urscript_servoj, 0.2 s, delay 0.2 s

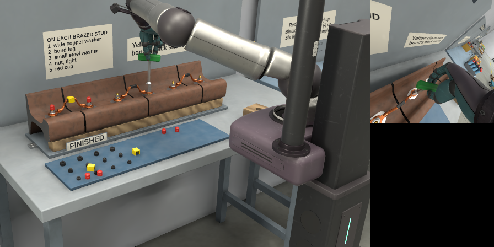R joints -49 70 -81 67 40 64 51, 684 57 1037, 1 0 -100, 49 -87 1, 19, tips 11 29 124, 23 61 125, 7 66 126, -10 43 56, -22 42 51. Torso joints 707. Base. Camera -712 1003 1539, 71 -57 -41, -61 -79 4
servoj([-0.8547, 1.2161, -1.4143, 1.1724, 0.7005, 1.1150, 0.8831])
rq_move(205)
set_thumb([0.011, 0.029, 0.124])
set_index([0.023, 0.061, 0.125])
set_middle([0.007, 0.066, 0.126])
set_ring([-0.010, 0.043, 0.056])
set_little([-0.022, 0.042, 0.051])
set_torso([0.707])
set_base([0.000, 0.000, 0.0000])

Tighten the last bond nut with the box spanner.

servoj([-0.8832, 1.1311, -1.3386, 1.2906, 0.7229, 0.9251, 0.6208])
rq_move(181)
set_thumb([0.014, 0.025, 0.124])
set_index([0.023, 0.067, 0.125])
set_middle([0.006, 0.068, 0.125])
set_ring([-0.010, 0.041, 0.061])
set_little([-0.021, 0.040, 0.054])
set_base([0.000, 0.000, 0.0001])
